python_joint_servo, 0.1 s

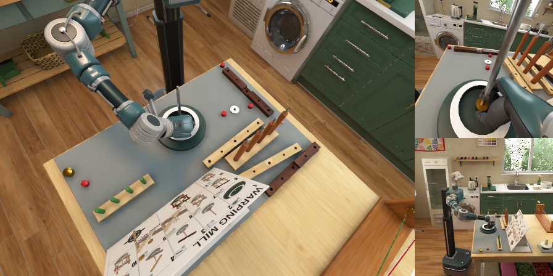R joints 80 46 -94 70 131 -76 -57, 528 -168 47, -41 7 -91, 19 98 0, 24, tips 15 27 124, 24 67 125, 6 66 126, -10 40 60, -21 40 54. Torso joints 719. Base. Camera 882 -275 726, -35 24 -91, 40 91 9
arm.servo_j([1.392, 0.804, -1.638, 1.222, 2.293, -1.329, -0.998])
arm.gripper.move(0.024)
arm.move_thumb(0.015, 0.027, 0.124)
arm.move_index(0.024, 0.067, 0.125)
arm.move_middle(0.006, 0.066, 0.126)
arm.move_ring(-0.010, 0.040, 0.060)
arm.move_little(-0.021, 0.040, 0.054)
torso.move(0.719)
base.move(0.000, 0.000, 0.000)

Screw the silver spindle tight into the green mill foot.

arm.servo_j([1.387, 0.992, -1.664, 1.487, 2.226, -0.954, -0.613])
arm.gripper.move(0.010)
arm.move_thumb(0.017, 0.043, 0.120)
arm.move_index(0.023, 0.060, 0.123)
arm.move_middle(0.006, 0.055, 0.122)
arm.move_ring(-0.010, 0.041, 0.058)
arm.move_little(-0.021, 0.041, 0.052)
torso.move(0.720)
